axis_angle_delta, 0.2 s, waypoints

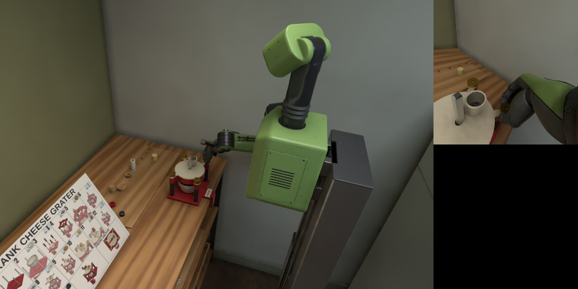R 366 -379 999, 26 5 -97, 29 -96 3, 21, tips 12 28 124, 24 60 125, 6 66 125, -10 43 56. Base. Camera 75 717 1849, 18 -81 -56, -96 -28 9

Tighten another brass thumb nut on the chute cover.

position: -0.1 0.0 0.0; rotation: 0.33 0.17 -0.93 0.2; gripper: 2.3; thumb: 0.0 -0.2 0.0; index: 0.0 0.2 0.0; middle: 0.0 0.2 0.0; ring: 0.0 -0.1 0.0
base: 0.0 0.0 0.0
